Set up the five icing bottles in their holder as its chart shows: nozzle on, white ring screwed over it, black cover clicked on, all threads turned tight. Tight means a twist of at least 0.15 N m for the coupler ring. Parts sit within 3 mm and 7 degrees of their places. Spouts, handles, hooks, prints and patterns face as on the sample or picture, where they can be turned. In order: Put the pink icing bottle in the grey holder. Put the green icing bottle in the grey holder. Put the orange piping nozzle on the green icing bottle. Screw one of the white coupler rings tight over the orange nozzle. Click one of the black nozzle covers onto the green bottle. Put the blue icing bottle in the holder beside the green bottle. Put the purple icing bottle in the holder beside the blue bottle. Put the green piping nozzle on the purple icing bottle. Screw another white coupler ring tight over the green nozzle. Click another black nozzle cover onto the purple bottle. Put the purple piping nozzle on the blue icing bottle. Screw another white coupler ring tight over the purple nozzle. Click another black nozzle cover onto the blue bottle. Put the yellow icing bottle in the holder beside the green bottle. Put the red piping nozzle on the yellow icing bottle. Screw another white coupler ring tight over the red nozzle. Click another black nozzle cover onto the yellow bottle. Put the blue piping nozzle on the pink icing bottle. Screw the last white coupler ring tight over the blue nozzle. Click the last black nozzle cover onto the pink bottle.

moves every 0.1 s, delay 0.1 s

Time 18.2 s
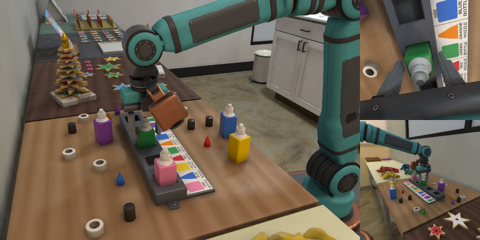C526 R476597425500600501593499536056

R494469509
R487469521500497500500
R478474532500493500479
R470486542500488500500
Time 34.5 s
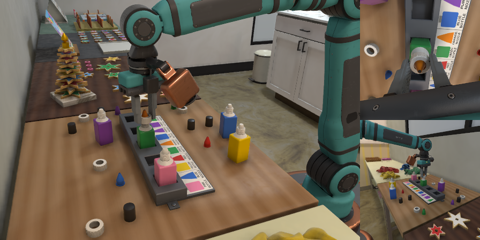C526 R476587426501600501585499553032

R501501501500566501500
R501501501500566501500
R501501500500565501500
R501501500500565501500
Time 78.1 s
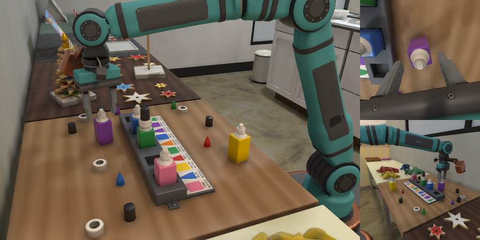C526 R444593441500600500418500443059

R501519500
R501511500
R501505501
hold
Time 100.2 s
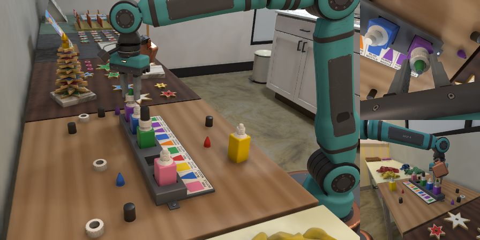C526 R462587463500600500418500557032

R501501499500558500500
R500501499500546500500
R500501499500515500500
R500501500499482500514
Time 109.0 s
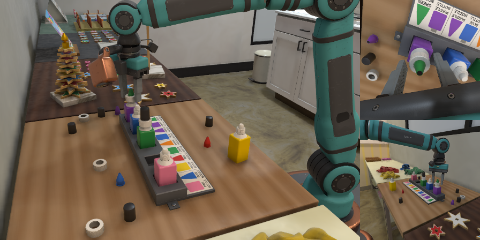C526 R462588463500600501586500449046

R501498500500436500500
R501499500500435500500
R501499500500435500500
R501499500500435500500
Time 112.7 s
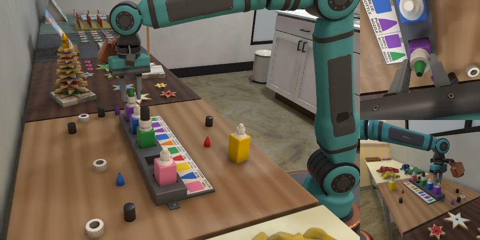C526 R462589463500600499405500467032

R500499499500565500500
R500499499500565500500
R501499499500565500500
R501499500500563500500
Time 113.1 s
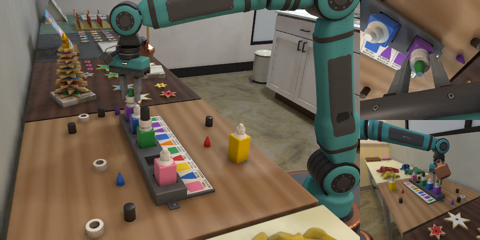C526 R462589463500600500412500548032

R501499500500557500500
R501499500500545500500
R501499500500512500500
R501499500500477500514
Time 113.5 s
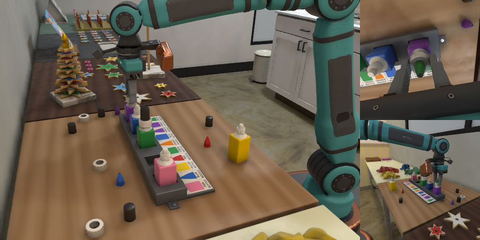C526 R462589463500600500467499594032

R501499500500451500500
R501499500500440500500
R501499500500436500500
R501499500500435500500
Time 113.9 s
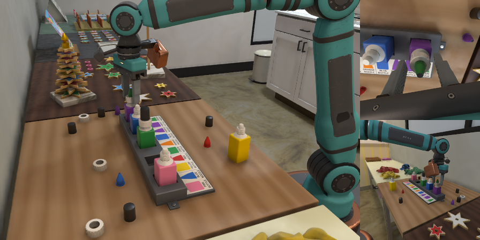C526 R462589463500600500429500571046

R501499500500435500500
R501498500500435500500
R501498499500435500500
R501498499500435501500
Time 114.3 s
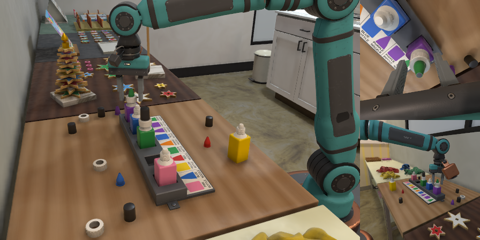C526 R462589463500600500400500495046

R501499500500435501500
R501499500500436501500
R501499500500436500500
R501499500500436500500
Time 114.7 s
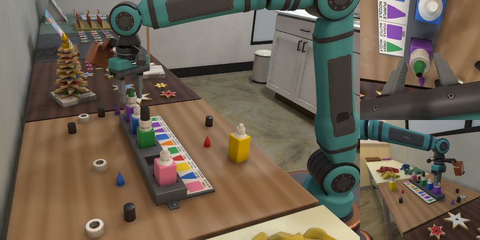C526 R462589463500600500436500423046

R501498500500435500500
R501498500499435500500
R501498500499435500500
R501499500500435500500
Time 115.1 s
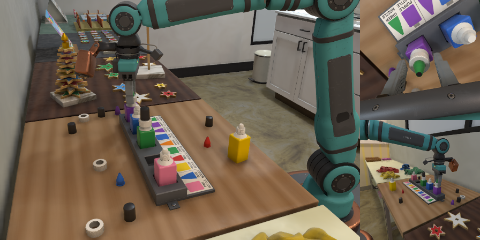C526 R462589463500600500514500401046

R501499500500435500500
R501499500500435500500
R501499500500436500500
R501499500500436500500
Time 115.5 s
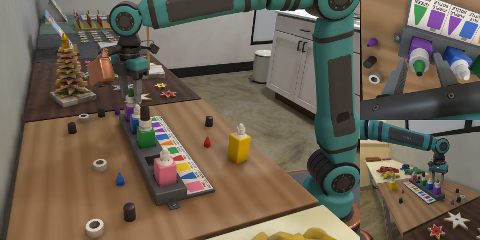C526 R462589463500600500583500444046

R501499500500435500500
R500499500500435499500
R500499500500435499500
R501498500500436499500
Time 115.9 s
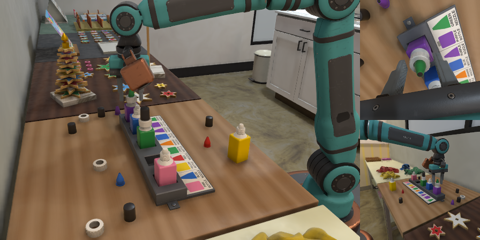C526 R462589463500600500597500523046

R501498500500440500500
R501498500500448500500
R501499500500466500500
hold
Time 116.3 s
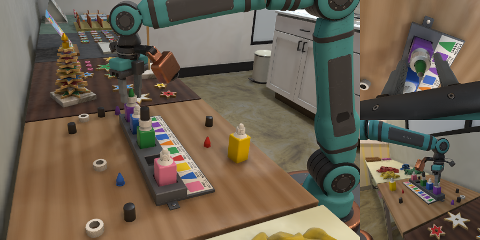C526 R462589463500600500554500584046

hold
hold
R501499500500517500476
R501499500500535500500
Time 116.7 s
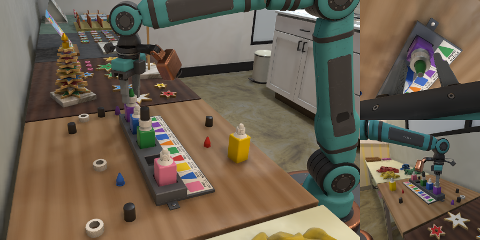C526 R462589463500600500542500591046

R501499500500552500500
R501499500500560500500
R501499500500564500500
R501499500500565500500
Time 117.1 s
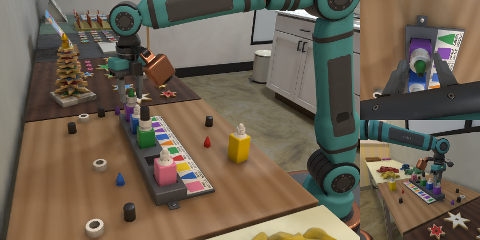C526 R462589463500600500584500555034

R501499500500565500500
R501499500500564501500
R501499500500564501500
R501499500500565501500
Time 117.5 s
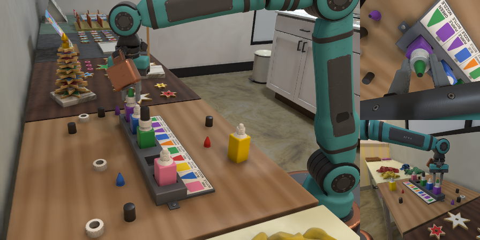C526 R462589463501600500597500475032

R501499500500565500500
R501499500500565500500
R501499500500565500500
R501499499500565500500
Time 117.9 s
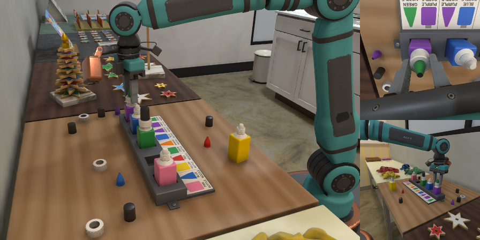C526 R462589463501600500547500412032

R501499499500565500500
R501499499500565500500
R501499499500565500500
R501499500500564500500
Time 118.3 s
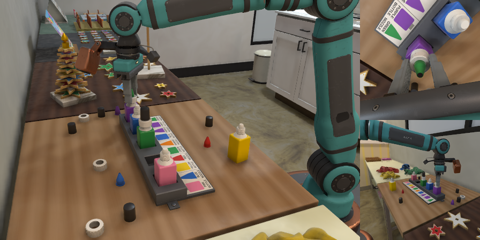C526 R462589463500600500466500406032

R501499500500564500500
R501499500500565500500
R501499499501565500500
R501499499500565500500
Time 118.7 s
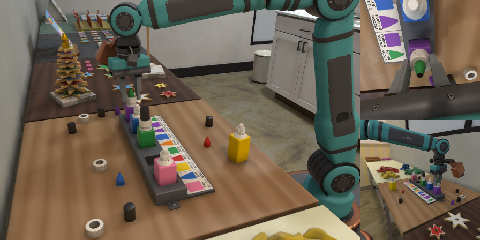C526 R462589463500600499408500461032

R501499499500565500500
R501499500500565500500
R500499500500565500500
R500499500500563500500
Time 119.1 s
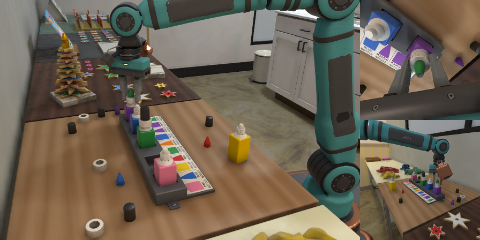C526 R462589463500600500414500552032

R500499500500559500500
R501500500500551500500
R501500500499534500500
hold
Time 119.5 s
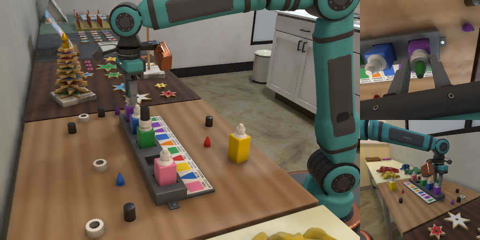C526 R462589463500600500462500592033

R501499499500505500500
hold
hold
R501499500500501500514
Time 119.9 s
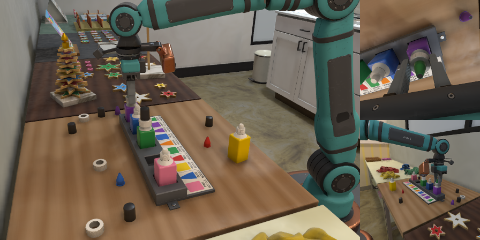C526 R462590463500600500475500597032

hold
hold
hold
hold
hold
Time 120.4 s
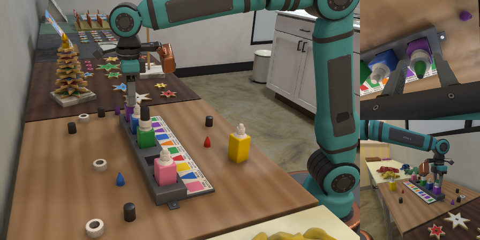C526 R462590463500600500476500597046

R501493500500497500500
R501486500500495500500
R499473501500491501500
R497465503500489501500
R489465508500485500500
